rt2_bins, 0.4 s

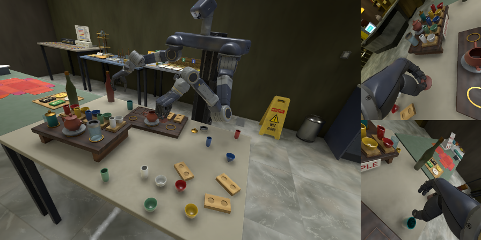R 457 -348 168, 0 0 -100, 61 -80 0, 52, tips 15 14 125, 24 80 126, 6 80 126, -10 40 66, -21 39 59. L 519 118 172, 0 0 -100, -87 50 0, 3, tips 15 -35 124, 23 -54 126, 6 -53 125, -10 -43 56, -22 -42 50. Base. Camera 1042 604 560, -70 -51 -49, -62 78 9

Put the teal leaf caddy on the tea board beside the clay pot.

0 107 129 106 128 127 150 97 128 125 128 128 131 128 128 131 128 128 128 128 128 128 128 107 83 123 128 129 113 255 128 128 128 128 128 128 128 128 128 128 128 128 128 128 128 128 128 128
